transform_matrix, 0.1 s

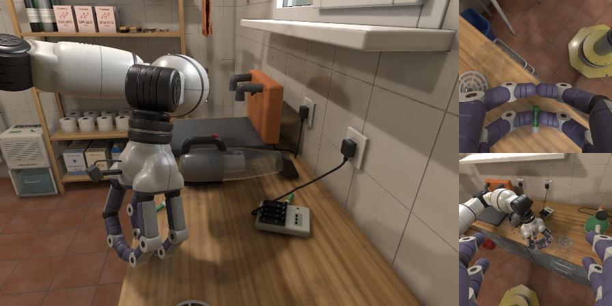R 530 66 470, 16 76 -63, 92 -34 -18, 202, tips 29 -117 235, 29 116 235, -29 116 235, -29 -116 235. L 580 293 31, 9 -32 -94, -98 13 -14, 0, tips 29 12 210, 29 -10 210, -29 -14 211, -29 17 211. Camera 977 36 476, -51 74 -43, 82 58 1
right matrix: 0.354 0.922 0.160 0.530 0.551 -0.344 0.760 0.066 0.755 -0.181 -0.630 0.470; gripper: 0.202; thumb: 0.029 -0.117 0.235; index: 0.029 0.116 0.235; middle: -0.029 0.116 0.235; ring: -0.029 -0.116 0.235
left matrix: -0.171 -0.981 0.091 0.580 -0.939 0.134 -0.318 0.293 0.300 -0.139 -0.944 0.031; gripper: 0.000; thumb: 0.029 0.012 0.210; index: 0.029 -0.010 0.210; middle: -0.029 -0.014 0.211; ring: -0.029 0.017 0.211

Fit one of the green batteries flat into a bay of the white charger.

right matrix: 0.353 0.922 0.160 0.530 0.551 -0.343 0.760 0.066 0.756 -0.181 -0.630 0.470
left matrix: -0.012 -0.989 0.146 0.598 -0.963 -0.028 -0.269 0.313 0.270 -0.144 -0.952 0.060; thumb: 0.029 0.011 0.210; index: 0.029 -0.008 0.209; middle: -0.029 -0.011 0.210; ring: -0.029 0.015 0.209
